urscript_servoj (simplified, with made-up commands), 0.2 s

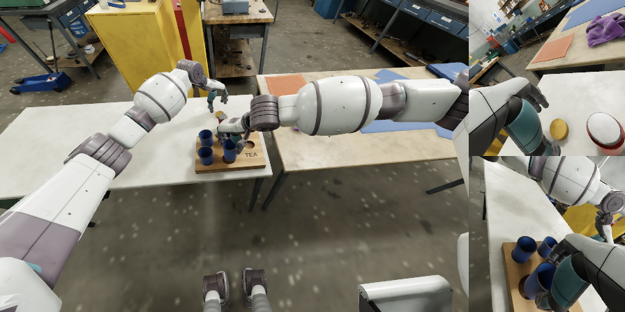R joints 104 48 -102 126 48 -51 47, 575 -27 921, 0 -1 -100, 71 71 0, 55, tips 21 19 153, 30 96 154, 6 92 154. L joints 79 20 -54 69 59 -62 -10, 891 18 881, -1 1 -100, -71 70 1, 78, tips 21 -8 153, 30 -107 155, 6 -107 154. Torso joints 491. Base. Camera 180 -6 1443, 55 -5 -84, -9 -100 0
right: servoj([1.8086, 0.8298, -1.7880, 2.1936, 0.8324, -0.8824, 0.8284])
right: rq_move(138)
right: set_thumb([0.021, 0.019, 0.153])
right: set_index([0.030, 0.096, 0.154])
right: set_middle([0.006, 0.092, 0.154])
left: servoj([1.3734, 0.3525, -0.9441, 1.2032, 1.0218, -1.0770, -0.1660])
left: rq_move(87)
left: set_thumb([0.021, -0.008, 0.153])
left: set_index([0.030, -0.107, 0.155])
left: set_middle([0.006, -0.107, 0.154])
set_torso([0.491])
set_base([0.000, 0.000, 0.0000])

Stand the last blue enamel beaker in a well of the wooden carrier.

right: servoj([1.7881, 0.8158, -1.7908, 2.1870, 0.8010, -0.8806, 0.8464])
right: rq_move(169)
right: set_thumb([0.022, 0.031, 0.151])
right: set_index([0.029, 0.089, 0.153])
right: set_middle([0.006, 0.088, 0.153])
left: servoj([1.3485, 0.3444, -0.9512, 1.1818, 1.0078, -1.0363, -0.1795])
